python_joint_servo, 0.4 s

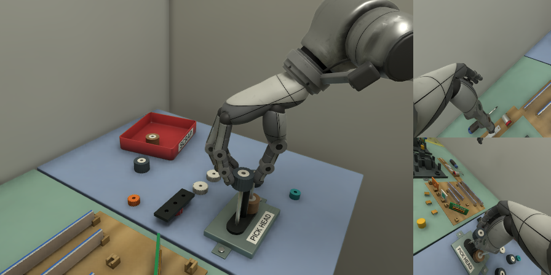R joints 12 55 -29 131 50 -64 19, 504 -241 964, -6 9 -99, 80 60 0, 24, tips 15 30 134, 25 70 136, 6 70 135, -11 64 131. L joints 42 38 -34 119 31 -100 55, 649 183 1101, 0 0 -100, -100 0 0, 104, tips 9 10 133, 25 -112 135, 6 -113 135, -11 -113 131. Torso joints 842. Base. Camera 302 77 1220, 58 -67 -48, -74 -67 5
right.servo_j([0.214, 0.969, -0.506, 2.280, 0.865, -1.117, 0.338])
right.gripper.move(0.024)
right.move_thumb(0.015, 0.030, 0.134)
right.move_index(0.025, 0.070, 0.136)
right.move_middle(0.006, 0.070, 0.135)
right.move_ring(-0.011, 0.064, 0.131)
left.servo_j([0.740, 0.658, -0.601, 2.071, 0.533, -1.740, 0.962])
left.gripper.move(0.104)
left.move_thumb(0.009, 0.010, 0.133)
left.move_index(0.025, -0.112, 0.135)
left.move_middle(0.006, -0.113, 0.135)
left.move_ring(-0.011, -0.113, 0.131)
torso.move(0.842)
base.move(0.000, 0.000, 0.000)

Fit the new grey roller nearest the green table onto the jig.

right.servo_j([0.206, 0.962, -0.513, 2.267, 0.854, -1.105, 0.329])
right.gripper.move(0.009)
right.move_thumb(0.015, 0.041, 0.132)
right.move_index(0.024, 0.061, 0.134)
right.move_middle(0.006, 0.067, 0.134)
